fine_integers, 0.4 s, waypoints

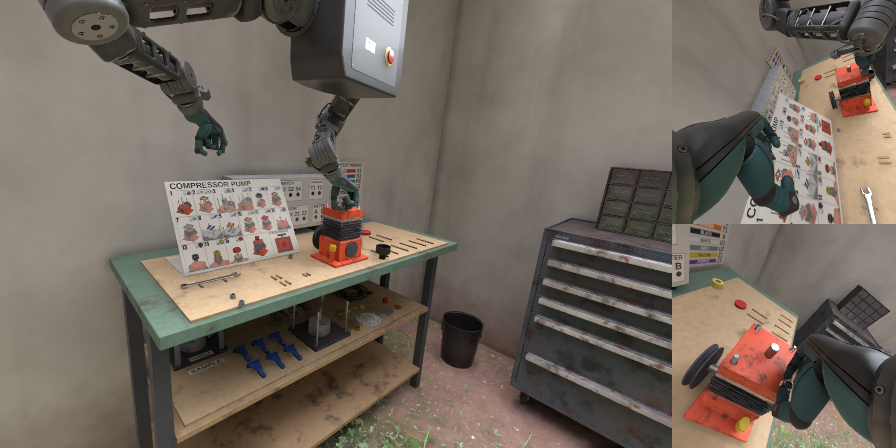R 73 -159 198, -1 -1 -100, -34 -94 1, 6, tips 18 31 106, 18 62 108, 7 43 74, -10 41 66. L 341 160 361, -1 0 -100, -26 97 0, 30, tips 15 -16 107, 16 -78 108, 6 -44 74, -10 -40 66. Base. Camera -484 791 425, 51 -83 -24, -84 -53 6
7269,-15881,19801,30862,-5421,-98,638,1795,3144,10642,1790,6235,10800,665,4329,7413,-1001,4050,6584,34081,15969,36143,4104,-31088,-19,2967,1539,-1629,10692,1609,-7816,10766,616,-4377,7397,-1017,-4000,6565,0,0,0

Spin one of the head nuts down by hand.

7213,-15846,19792,31432,-51,78,646,1697,3144,10642,1721,6238,10783,663,4336,7431,-999,4050,6593,34085,15984,36153,4106,-31088,-3,3015,1504,-1621,10690,1617,-7763,10759,618,-4400,7391,-1020,-4043,6512,-5,-14,-1
